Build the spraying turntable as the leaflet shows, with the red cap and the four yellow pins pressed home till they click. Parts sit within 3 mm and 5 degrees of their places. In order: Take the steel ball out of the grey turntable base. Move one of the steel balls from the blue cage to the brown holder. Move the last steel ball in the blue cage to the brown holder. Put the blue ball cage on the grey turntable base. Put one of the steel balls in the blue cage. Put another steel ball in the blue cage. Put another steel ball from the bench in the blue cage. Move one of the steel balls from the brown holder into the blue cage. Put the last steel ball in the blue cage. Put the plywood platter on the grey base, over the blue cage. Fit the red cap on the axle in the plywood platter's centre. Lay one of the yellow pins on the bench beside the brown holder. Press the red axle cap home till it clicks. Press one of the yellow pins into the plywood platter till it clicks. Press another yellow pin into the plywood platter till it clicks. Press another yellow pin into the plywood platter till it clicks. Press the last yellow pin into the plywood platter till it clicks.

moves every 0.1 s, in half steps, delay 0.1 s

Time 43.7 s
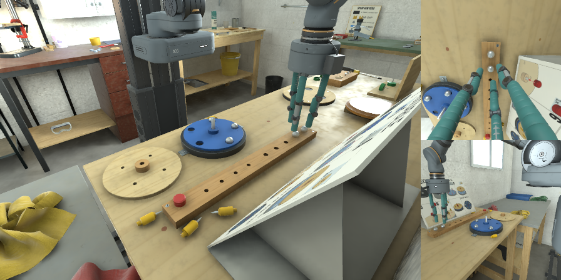C534 R556574379500600500599500487036e521466413

R500534500
R500522500498502499475
R500510500
R500502500500498500500
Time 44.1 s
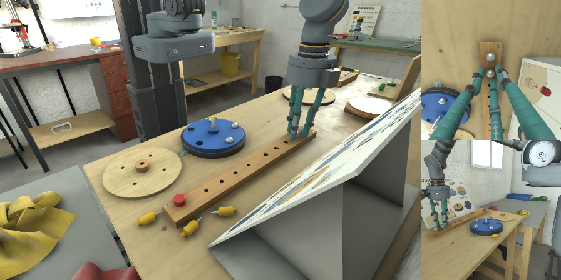C534 R556581379500600499599500486029e523470412

R500500500
hold
hold
R500486500
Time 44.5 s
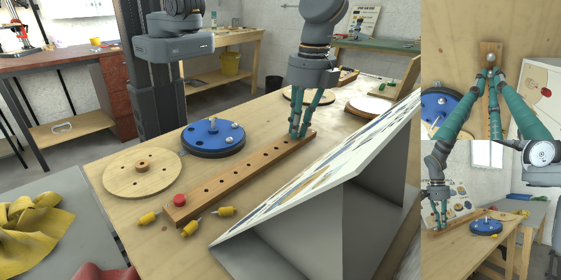C534 R556581379500600500599500487018e523470412

R494470499
R470462498
R441460494
R415466489
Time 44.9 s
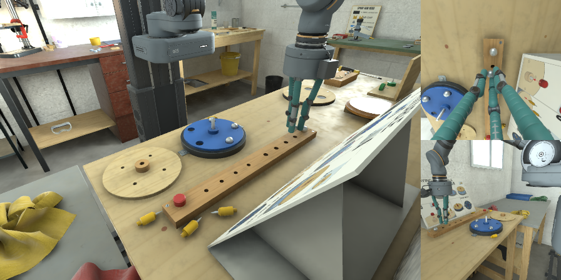C534 R552575379500600499599500487018e520466413

R396474488
R387484488
R385490489
R385496489
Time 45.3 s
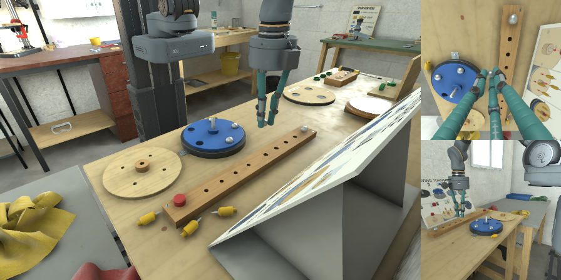C534 R529570376501600499599499487018e506456412

R385500489
R386506487
R389514489
R402524490
